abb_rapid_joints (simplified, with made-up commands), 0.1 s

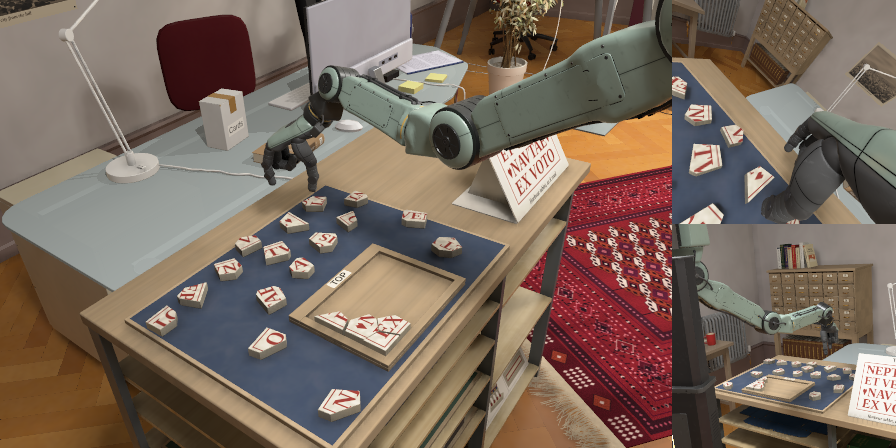R joints 37 49 46 20 -64 -35, 744 -394 138, 0 0 -100, 100 -10 0, 54, tips 19 6 148, 19 106 150, 8 53 89, -13 48 79. Torso joints 752. Base. Camera 276 681 777, 27 -79 -55, -96 -29 -5
MoveAbsJ [36.6,48.6,46.1,20.2,-63.5,-35.2], v10, fine, tool0;
g_MoveTo 54.3;
Set_thumb [19.1,5.9,148.5];
Set_index [19.3,106.0,150.0];
Set_middle [8.3,52.7,89.4];
Set_ring [-13.4,48.2,79.5];
Set_torso [752.3];
Set_base [0.0,0.0,0.0];

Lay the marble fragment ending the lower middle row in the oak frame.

MoveAbsJ [36.6,48.5,47.4,20.0,-64.6,-34.7], v200, fine, tool0;
g_MoveTo 53.8;
Set_thumb [19.2,6.3,148.4];
Set_index [19.2,105.7,150.0];
Set_middle [8.3,52.7,89.6];
Set_ring [-13.4,48.3,79.4];
Set_torso [726.0];
